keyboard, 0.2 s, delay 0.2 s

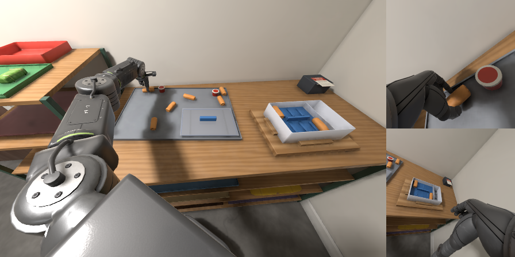R 453 81 41, 0 100 0, 54 0 84, 81, tips 13 -10 103, 18 89 104, 3 90 105, -11 90 102, -24 88 86. L -282 439 723, 0 100 0, 22 0 -98, 18, tips 13 -18 104, 13 -61 105, 6 -36 62, -8 -34 56, -18 -33 50. Base. Head 33 48. Camera 470, 0 75 66, 100 0 0

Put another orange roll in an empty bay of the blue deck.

L> x18 thumb 1 2 -1 index 1 -1 -1 middle 0 0 -2 ring 0 0 -2 little 1 0 -2
